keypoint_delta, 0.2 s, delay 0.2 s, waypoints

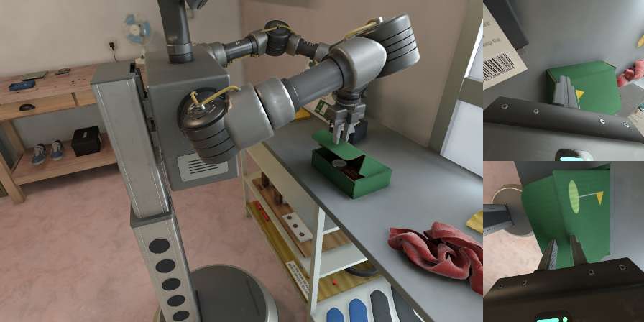R 291 486 883, -4 100 7, 92 1 39, 27. L 384 545 1054, 8 87 -48, 20 -49 -85, 0. Base. Camera 654, -4 53 85, 100 7 0

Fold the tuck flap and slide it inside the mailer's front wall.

R497503498504501502496501499 L548536431497490487496493485 B500500500
